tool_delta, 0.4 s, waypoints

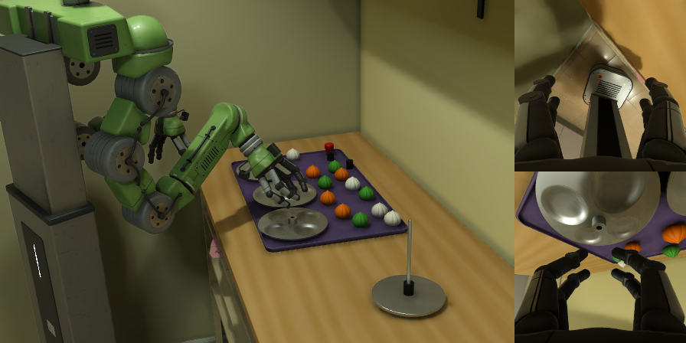R 50 721 1573, 62 73 -30, 44 0 90, 34, tips 18 -25 147, 18 25 147, -18 25 147, -18 -25 147. L -304 762 1958, 0 100 0, 83 0 -56, 126, tips 18 74 147, 18 -74 147, -18 -74 147, -18 74 147. Base. Camera 1663, -2 38 92, 100 6 0

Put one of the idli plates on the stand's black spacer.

R533500536500500500499t500500499i500500499m500500500r500500500 L500500500 B500500500
